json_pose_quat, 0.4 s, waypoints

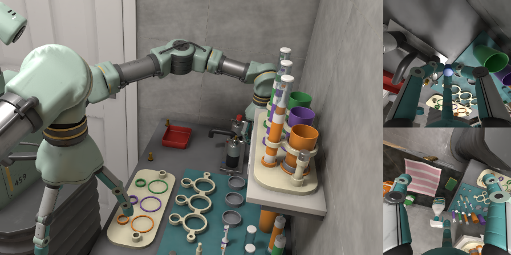R 362 -163 396, 0 0 -100, 0 100 0, 142, tips 0 -82 147, 71 41 147, -71 41 147. L 521 570 141, -1 0 -100, 98 -21 0, 15, tips 0 18 146, 13 -6 146, -13 -6 146. Base. Camera 669 -507 841, -28 80 -53, 93 37 7
{"right": {"position": [0.362, -0.163, 0.396], "rotation": [0.002, -0.001, -1.000, 0.000], "gripper": 0.142, "thumb": [0.000, -0.082, 0.147], "index": [0.071, 0.041, 0.147], "middle": [-0.071, 0.041, 0.147]}, "left": {"position": [0.521, 0.570, 0.141], "rotation": [0.000, 0.779, 0.627, -0.004], "gripper": 0.015, "thumb": [0.000, 0.018, 0.146], "index": [0.013, -0.006, 0.146], "middle": [-0.013, -0.006, 0.146]}, "base": [0.000, 0.000, 0.000]}

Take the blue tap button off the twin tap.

{"right": {"position": [0.360, -0.162, 0.396], "rotation": [0.001, -0.001, -1.000, 0.000]}, "left": {"position": [0.538, 0.570, 0.030], "rotation": [0.002, 0.780, 0.626, -0.001], "gripper": 0.000, "thumb": [0.000, 0.006, 0.140], "index": [0.002, 0.003, 0.139], "middle": [-0.003, 0.002, 0.140]}, "base": [0.001, -0.001, 0.000]}
